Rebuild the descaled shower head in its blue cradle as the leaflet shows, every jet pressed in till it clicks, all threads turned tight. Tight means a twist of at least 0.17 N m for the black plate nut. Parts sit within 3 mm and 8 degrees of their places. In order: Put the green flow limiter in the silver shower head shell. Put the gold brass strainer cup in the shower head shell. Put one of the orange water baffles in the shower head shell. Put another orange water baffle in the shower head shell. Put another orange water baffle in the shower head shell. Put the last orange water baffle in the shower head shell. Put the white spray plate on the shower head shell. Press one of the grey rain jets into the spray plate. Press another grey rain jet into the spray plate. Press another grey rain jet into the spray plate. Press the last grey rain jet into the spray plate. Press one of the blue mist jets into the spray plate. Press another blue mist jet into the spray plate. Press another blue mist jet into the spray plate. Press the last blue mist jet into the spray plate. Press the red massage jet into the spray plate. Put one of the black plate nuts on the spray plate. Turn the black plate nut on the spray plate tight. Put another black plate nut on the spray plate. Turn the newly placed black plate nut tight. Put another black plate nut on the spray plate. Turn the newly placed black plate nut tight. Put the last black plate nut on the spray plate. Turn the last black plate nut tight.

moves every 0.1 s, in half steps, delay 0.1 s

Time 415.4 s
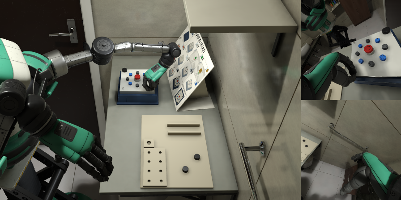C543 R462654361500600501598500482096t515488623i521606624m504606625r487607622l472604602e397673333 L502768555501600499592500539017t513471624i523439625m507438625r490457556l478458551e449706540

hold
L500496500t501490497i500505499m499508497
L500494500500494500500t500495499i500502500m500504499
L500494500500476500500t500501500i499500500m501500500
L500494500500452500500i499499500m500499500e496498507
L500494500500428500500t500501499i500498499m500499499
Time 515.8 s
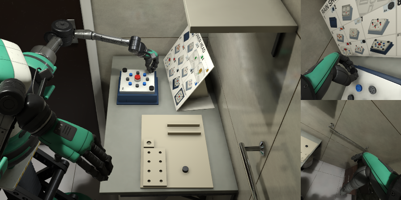C543 R462655361500600500598500482096t515488623i521606624m504606625r487607622l472604602e398674334 L501768590500600500426500433014t523470624i523437626m505444624r490460559l479460554e398705573

hold
hold
Lt495483495i499513496m500502499
L504496493500500500500t498494499i500504499m500501500
Lt500501500i500499500m500499500r500500501l500500501
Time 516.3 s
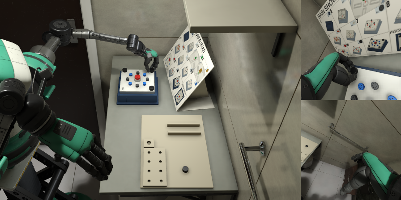C543 R462654361500600500598500482096t515488623i521606624m504606625r487607622l472604602e397673334 L501768590500600500424500435015t518470624i524437626m506445624r490459557l478459552e398705573

L504496493500498500500m500499500
L504496493500490500500t500502500i500499500m500498500
L506494494500484500500t500502500i500498500m500498500
L505484496498486499500t500505499i500495499m500493499r500501501l500501501
L504474493500494500500t499509499i500491499m501485499r500500502l501502503
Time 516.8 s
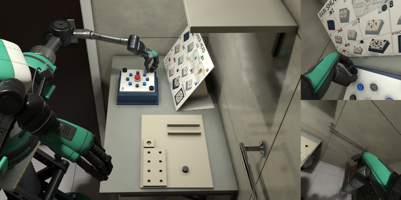C543 R462654361500600500598500482096t515488623i521606624m504606625r487607622l472604602e397673334 L502767589500600500429500430022t518474625i524434626m506439625r490459558l478459553e399705573

L503468481500502500500t498507500i500493499m501484499r500500502l500501502
L506468464500506500500t498503501m501491501r500499504l500500502
L514478437500512500500m500499501r500500504l500500502
L522488414500516500500t499499500
L526496400500518500500i500501501r500500502l501500502
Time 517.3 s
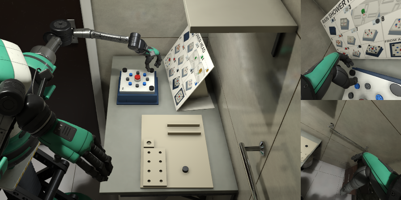C543 R462654361500600500598500482096t515488623i521606624m504606625r487607622l472604602e397673334 L504760579501600500425501434040t516480625i524426625m506426625r490459563l478460556e401705572

L526500395500520500500i500501500r500500502
L526504391500522500500l500500502
L526506391500522500500
L526506391500522500500r500501501l500500501
L526506391500522500500e553506483
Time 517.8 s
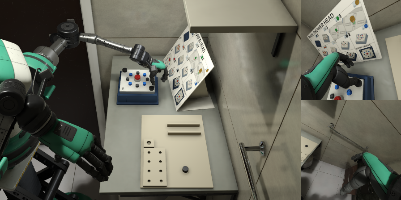C543 R462654361500600500598500482096t515488623i521606624m504606625r487607622l472604602e397673334 L511760551501600500414501449038t515480624i524427625m506426625r490459565l478460559e411707570

L528508392500520500500e553502479
L528506392498520499500l501501501e555500475
L525510393498522499500e558504470
L525510393500522500500e557508468
L526510391500522500500
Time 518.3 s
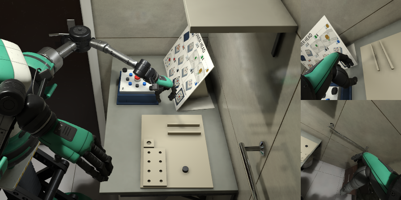C543 R462655361500600501598500482096t515488623i521606624m504606625r487607622l472604602e397673334 L518762522501600500406501467038t515480624i524427625m506426625r490460566l479461560e426708562

L526510391498520499500
L525512393498520499500
L525512393500522500500
L527512394501522498500
L527514394499520497500
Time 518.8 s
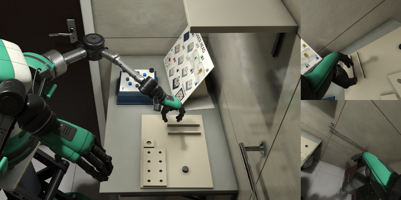C543 R462654361500600500598500482096t515488623i521606624m504606625r487607622l472604602e397673334 L525766493501600500401501486038t515480624i524427625m506426625r490460566l479461560e442712549

L525516393498520499500e550504434
L525516393498522499500
L526516395499522497500
L523520401499520497500
L520520410501516498500
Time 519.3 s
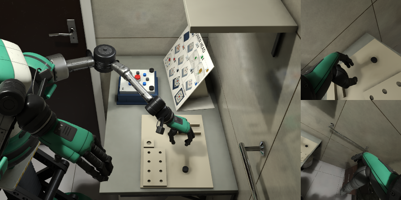C543 R462654361500600500598500482096t515488623i521606624m504606625r487607622l472604602e397673334 L532770464502600500400502506038t515480624i524427625m506426625r490460566l479461560e454714530

L517522425500514500500
L513526443498512499500
L510528462499508497500
L505522482
L502516497
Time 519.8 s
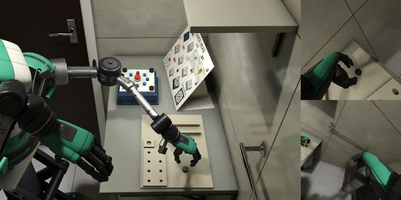C543 R462654361500600500598500482096t515488623i521606624m504606625r487607622l472604602e397673334 L536777448502600500401502516038t515480624i524427625m506426625r490460566l479461560e457718518

L498510499
hold
L500500500
hold
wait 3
L499504502t500499500e500494500
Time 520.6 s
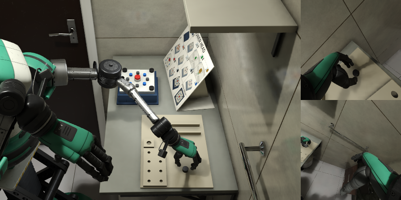C543 R462654361500600501598500482096t515488623i521606624m504606625r487607622l472604602e397673334 L536779448503600500401503516038t515480624i524427625m506426625r490460566l479461560e457719518

L499512502499502502500t500494499i500502500m500503500r500500499l500499499
L500518500t500499500i500499500m500501500r499500500l500499500
L498524499t500494499i500502500m500503499r500500499l500500499
L500518500t500501500i500501500m500501500r500500501l500500501
L500514500t500497500m500502500r500499500l500501500
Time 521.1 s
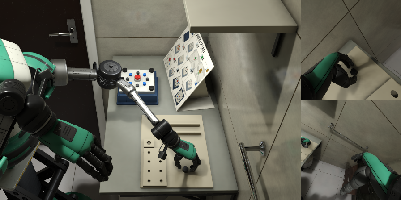C543 R462655361500600501598500482096t515488623i521606624m504606625r487607622l472604602e397673334 L536783448502600499401502517031t515475624i524429625m506429624r490460566l479461559e457720517

L500508500t500503501m500499501r500500501
L499504502
L499502502
Lt500501500l500499500
L500500500
hold
Lt500498500i500502500m500503500
Lt500495500i500504500m500505500
